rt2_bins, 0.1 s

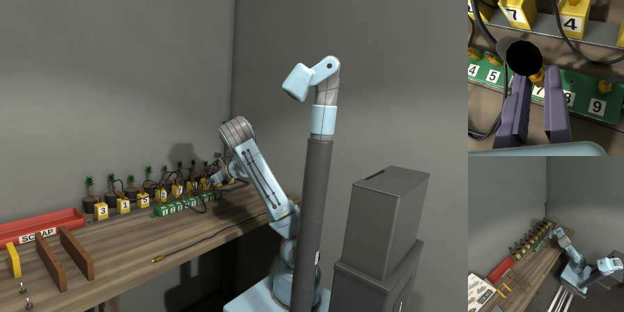R 595 -68 100, 79 37 -49, 43 -90 1, 13. Base. Camera -342 725 510, 68 -69 -23, -70 -71 5

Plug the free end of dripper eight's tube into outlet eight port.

0 128 128 128 128 128 128 255 128 128 128
